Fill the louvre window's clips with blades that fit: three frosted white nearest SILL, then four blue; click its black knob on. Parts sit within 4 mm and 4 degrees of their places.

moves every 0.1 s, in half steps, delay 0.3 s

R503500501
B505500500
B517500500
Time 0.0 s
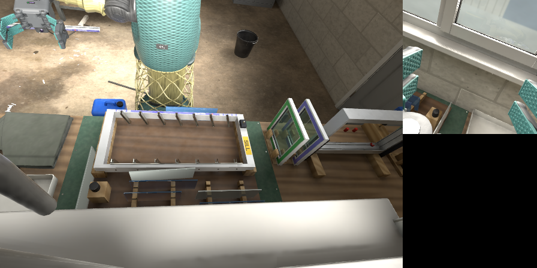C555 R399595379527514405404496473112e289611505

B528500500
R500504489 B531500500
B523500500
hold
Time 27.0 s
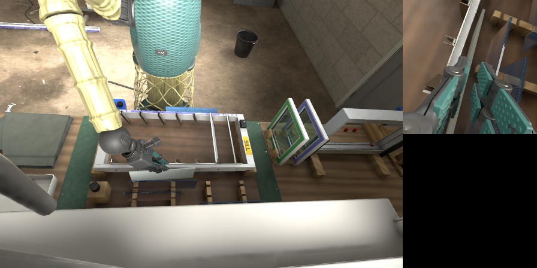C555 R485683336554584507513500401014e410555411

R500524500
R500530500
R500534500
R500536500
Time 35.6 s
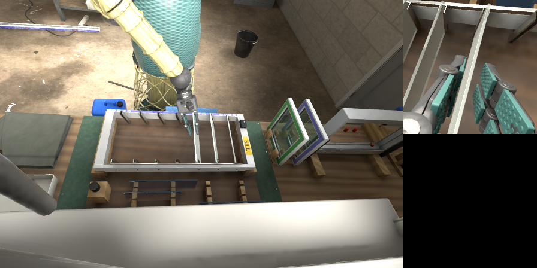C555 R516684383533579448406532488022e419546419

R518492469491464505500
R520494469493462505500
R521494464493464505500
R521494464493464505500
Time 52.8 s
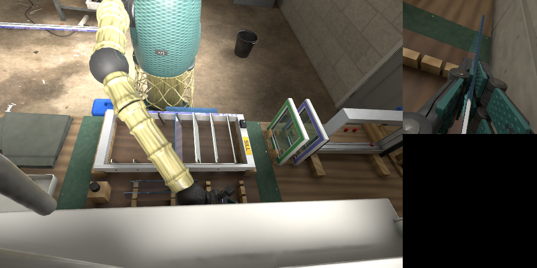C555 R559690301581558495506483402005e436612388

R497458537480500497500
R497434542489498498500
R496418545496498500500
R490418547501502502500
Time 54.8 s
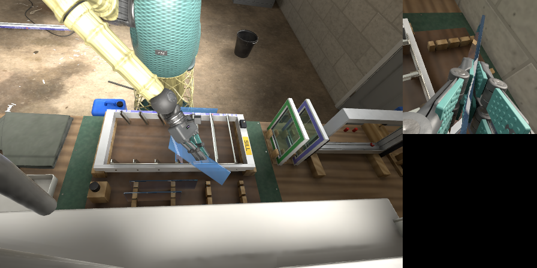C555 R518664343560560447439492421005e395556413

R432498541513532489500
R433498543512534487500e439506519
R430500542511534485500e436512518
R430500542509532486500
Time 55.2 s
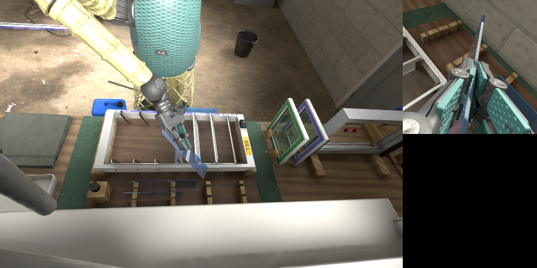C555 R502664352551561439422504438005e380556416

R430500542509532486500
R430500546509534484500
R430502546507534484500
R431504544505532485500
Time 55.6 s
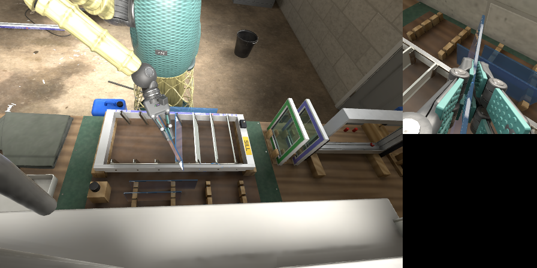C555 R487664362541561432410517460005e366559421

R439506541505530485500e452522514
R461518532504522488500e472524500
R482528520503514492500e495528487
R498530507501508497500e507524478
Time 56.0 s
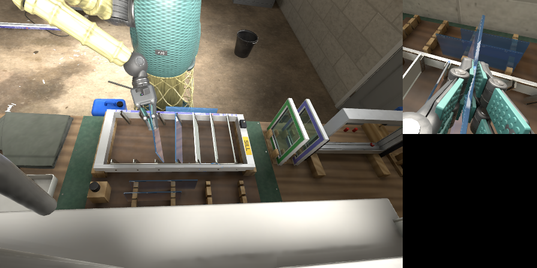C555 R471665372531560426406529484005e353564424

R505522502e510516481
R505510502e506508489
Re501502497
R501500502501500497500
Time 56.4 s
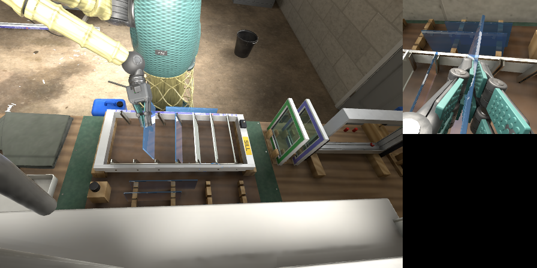C555 R468670376526560424406534494005e353569421

hold
hold
R504504500
R508510499502500499500
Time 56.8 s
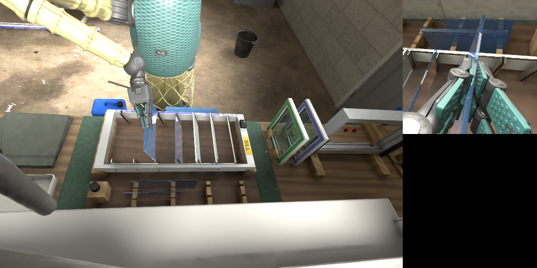C555 R468671376527560424406534494005e353570420

R508514499
R506514500
R506514498
R507516495
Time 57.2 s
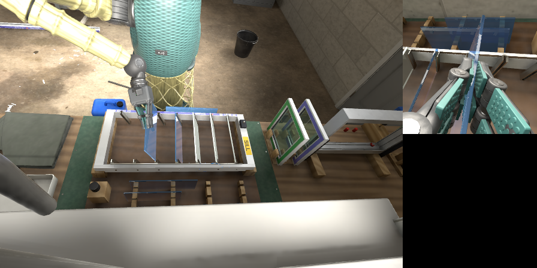C555 R469673375527560425406535494005e354572418

R507516497
R508518499
R511530502496502500500
R516544507493504498500e535538459
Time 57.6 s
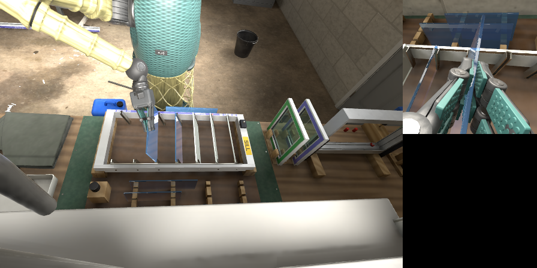C555 R470677375527561425406535494005e356574415

R520552507493502498500
R522552507494502500500
R519548505
R516542502
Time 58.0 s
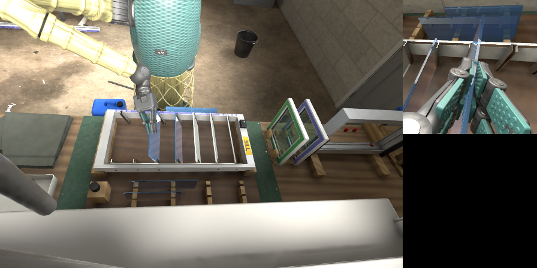C555 R473685376526557422407535494005e363582407

R510528503
R505516502
R503506501
R503506501
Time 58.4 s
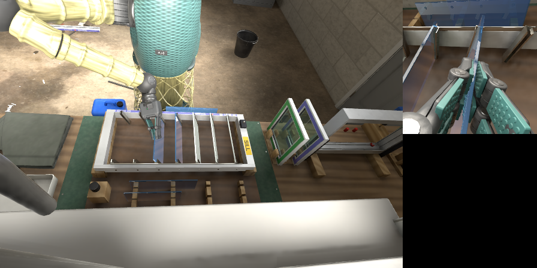C555 R477695377525556421406535494005e369591401

hold
hold
R503506501502500499516
hold
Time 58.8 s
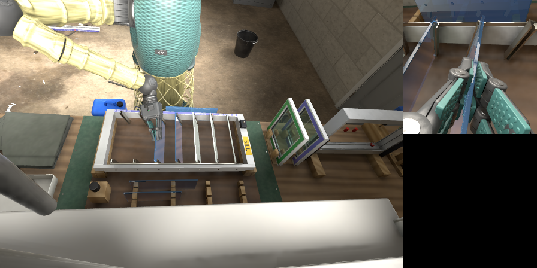C555 R477696377525555421406535494005e369591400

hold
hold
R498492501
R493480498
R486460497e482462526
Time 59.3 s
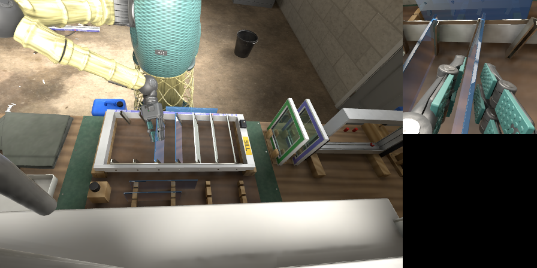C555 R477697377526556421406535494022e369592400

R481438495498504501500
R484438487498512501500
R494456474497520499500
R505474462495528498503
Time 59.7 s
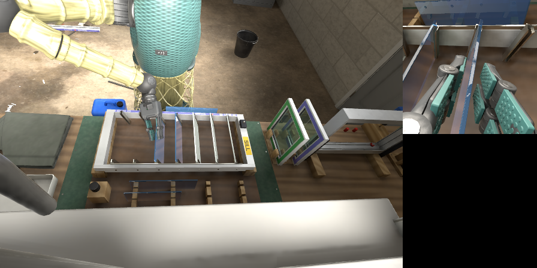C555 R475690377525556421406535495022e365584405

R511484457493534498503
R515488456495536498503
R515490456496536495500
R515492456498536494500
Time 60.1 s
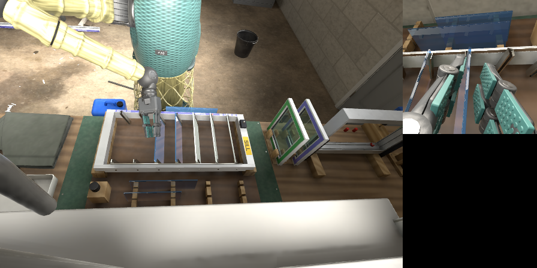C555 R474681370512553416407536510025e372581404

R515494456500536496500e558512478
R515496456502536495500e555510481
R516494457503536492500
R514496458508536493500
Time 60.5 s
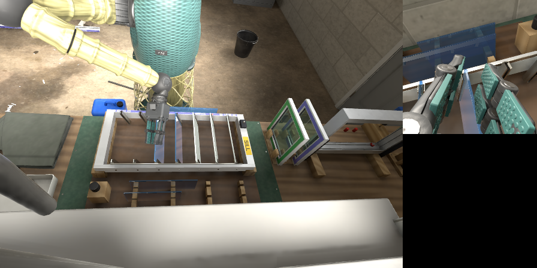C555 R477680360491552415414539534025e384584398

R512498459512534493500
R513498461512532493500
R514500463514530492500
R514500463517530494500
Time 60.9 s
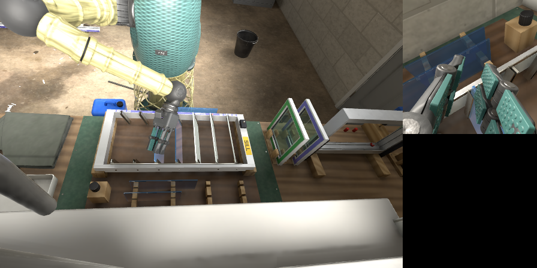C555 R480679351471557423429541557025e393587395

R512502463519530495500
R512504465519530495500
R512502465519528495500
R513502467522528496500
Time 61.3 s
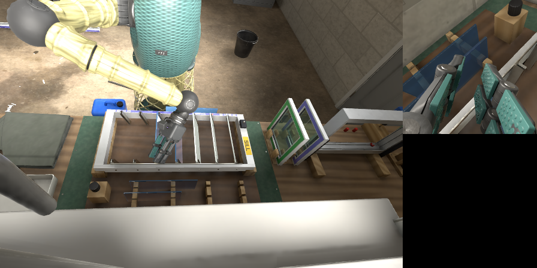C555 R483679342457567440447536577025e400593392

R511504468522528496500
R511504468523526498500
R510504470523526500500e551514493
R511506472523526498500e560492500
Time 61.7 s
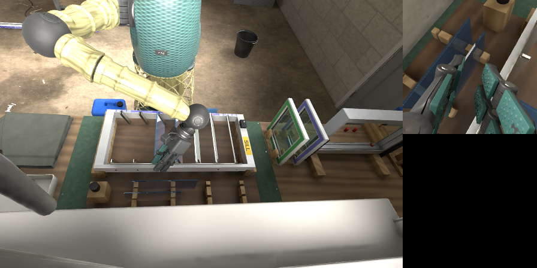C555 R486679335448577463468523592025e407599389

R512510476521522498500e561492502
R508512482515516499500e546498502
R504512488506508500500e530498501
R500508496502504499500e516494502
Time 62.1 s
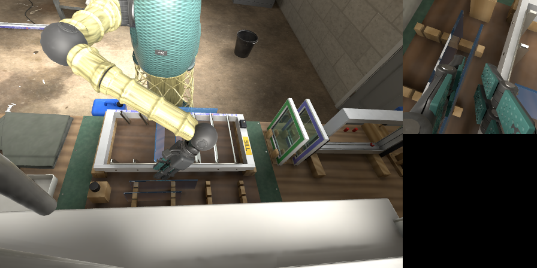C555 R488681328445582488487506599025e419600389

hold
R500498500500500500500
hold
hold
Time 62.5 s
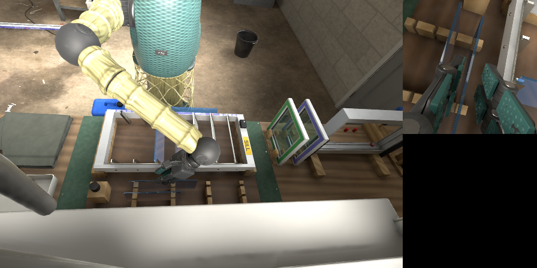C555 R489683326444583496494500600025e424600389

R500514500
R500530500
R500548500
R500556500
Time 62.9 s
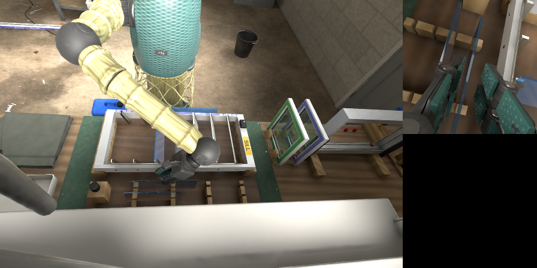C555 R489683326444583496493500600025e424600389

R501550502
R502534499
R503518501500498500500
R501506502
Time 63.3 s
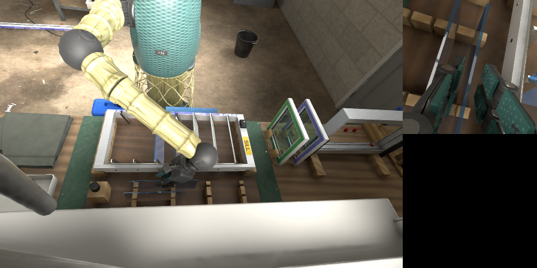C555 R489694326444583496493500600025e425606388

R500500500500500500500
R500498500500500500475
hold
hold
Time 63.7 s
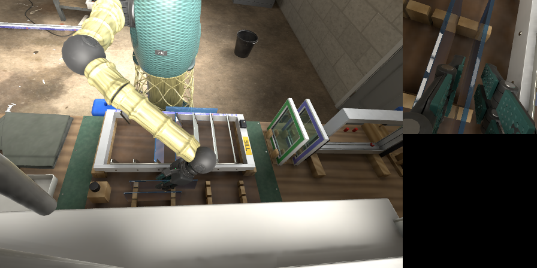C555 R489698326444583496493500600025e426607387

hold
hold
hold
R500484500
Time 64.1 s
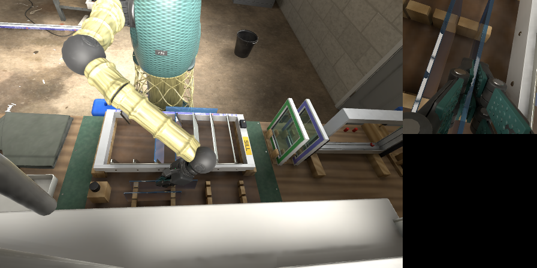C555 R489698326444583496492500600005e426607387

R500466500
R500436500
R501414502
R501398502e506424521
R499398503e509422524
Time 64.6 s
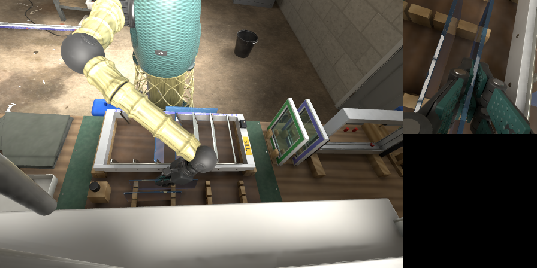C555 R489693326444583496492500600005e425603388

R497410508498494501500e488434524
R489436515497486499500e470448518
R475462525495478498500
R469482536495470498500
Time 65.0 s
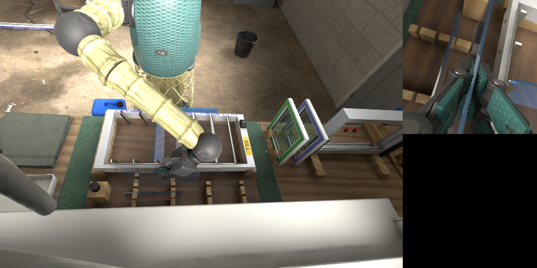C555 R489672326444583495492500600005e424588393

R468494540495466498500
R468498540494466496500
R466498541494466496500
R465496541494466496500
